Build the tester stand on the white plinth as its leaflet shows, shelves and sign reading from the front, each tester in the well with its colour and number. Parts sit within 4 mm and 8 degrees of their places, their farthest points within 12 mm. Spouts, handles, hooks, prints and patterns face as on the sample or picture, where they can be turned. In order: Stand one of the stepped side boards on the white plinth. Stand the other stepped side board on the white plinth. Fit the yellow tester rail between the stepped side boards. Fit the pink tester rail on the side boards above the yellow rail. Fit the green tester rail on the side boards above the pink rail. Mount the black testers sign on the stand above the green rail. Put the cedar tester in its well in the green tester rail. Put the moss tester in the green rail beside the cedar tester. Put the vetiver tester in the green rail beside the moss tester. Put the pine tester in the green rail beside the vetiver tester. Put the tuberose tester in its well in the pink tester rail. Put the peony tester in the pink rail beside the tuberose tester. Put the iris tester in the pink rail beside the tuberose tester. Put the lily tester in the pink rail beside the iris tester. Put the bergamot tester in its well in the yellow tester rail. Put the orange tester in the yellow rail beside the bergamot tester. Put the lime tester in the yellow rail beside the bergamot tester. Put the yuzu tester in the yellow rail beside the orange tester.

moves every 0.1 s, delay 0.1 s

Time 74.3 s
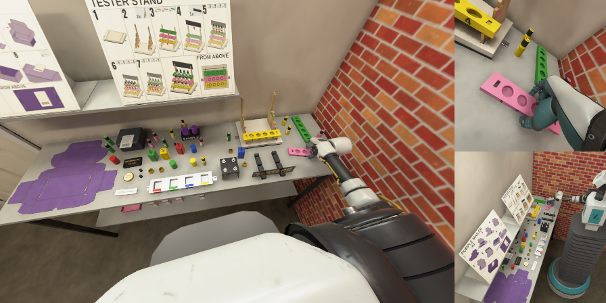C555 R613672371500600500510500600031t515515625i515578626m507543574r490540566l479539560e598605269 E486555

Rt500504500i500495500
Ri500499500
Rt501505499i501494499l500500499
Rt501511498i501487498m500500497r500500497l501500497
Rt501517497i502482496
Rm500500497r500500497
Rt501518497i502482496m500500497r500500497l501501497
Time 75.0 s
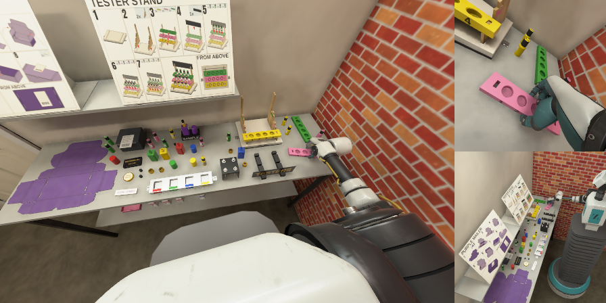C555 R613672371500600500510500600026t515517624i515574625m507543572r490540563l479539557e598605269 E486555

Rm500500497
Rm500500497r500500497
Rt502519496m500500497r500500497l500500498
hold
R499497500m500500497r500501497l500500498
R500489500
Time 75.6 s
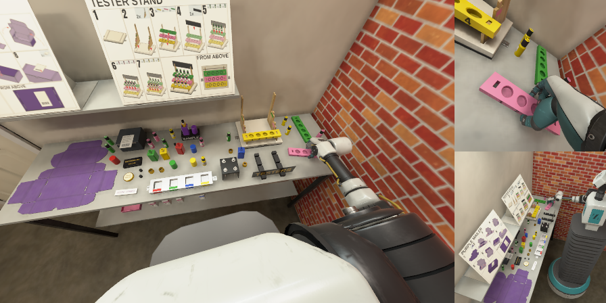C555 R613672371500600500510500600026t515518624i515574625m507543567r491540559l479540553e598605269 E486555

R498479500
R489470505500499500500m500501498r499501499l500501499
R476466511499498500500
R464467517499496500500
R456471521500495500500t501518497m500501499r500501499l500501499
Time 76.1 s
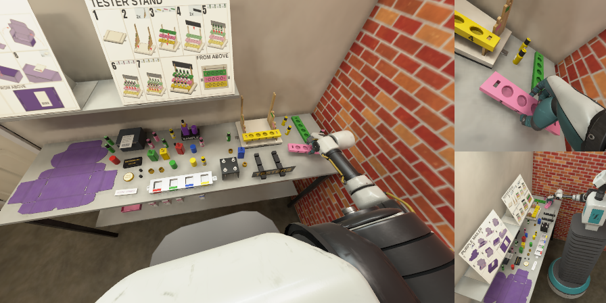C555 R608660374500600500508500600026t515518624i515574625m507544563r490542557l479541551e600603271 E486555

R453476523500494500500
R452478524500494500500
R452480523500494501500
R452481523500495501500
R452482522500495500500
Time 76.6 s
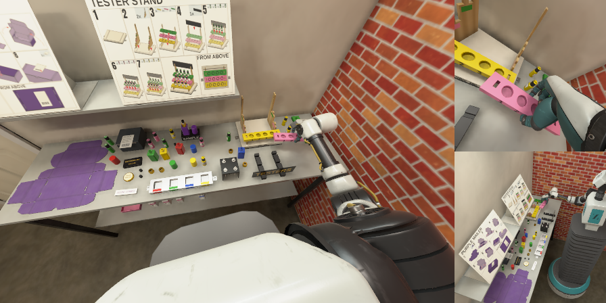C555 R585650386499600500498500600027t515518624i515574625m507545563r490542556l478542551e584611283 E486555

R451482522500495500500
R451483522500495500500
R451483522500495500500
R453486521500495500500
R455489519500495500500
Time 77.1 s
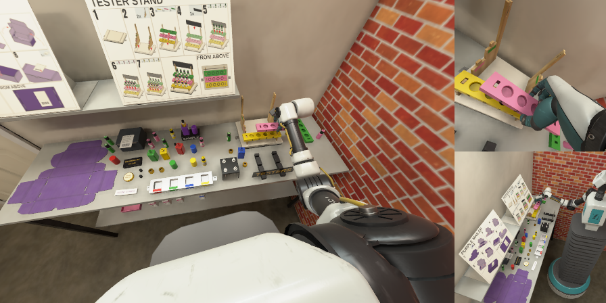C555 R561642397499600499490501599027t515518624i515574625m507545563r490542556l478542551e561612297 E486555

R463496515500496500500
R471503511
R485508506500499500500
R495509501
R500505499
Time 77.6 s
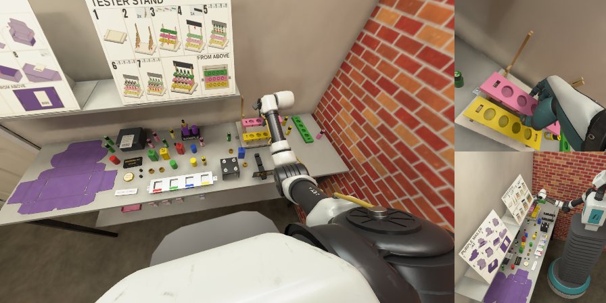C555 R548643404500600498485502599027t515518624i515574625m507545563r490542556l478542551e551611303 E486555

hold
hold
hold
hold
R499503502
R498508505501499500500
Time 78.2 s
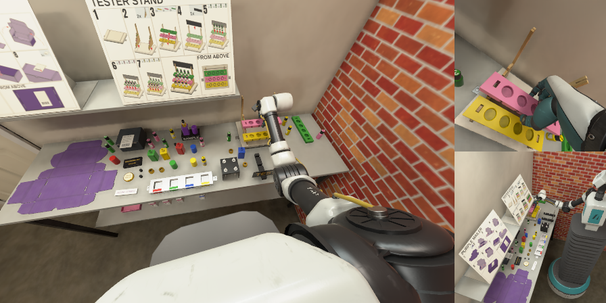C555 R548645404499600499485501599027t515518624i515574625m507545563r490542556l478542551e550611303 E486555

R499511505
R500511502
R501509500
R502507499
R502503499500500499500
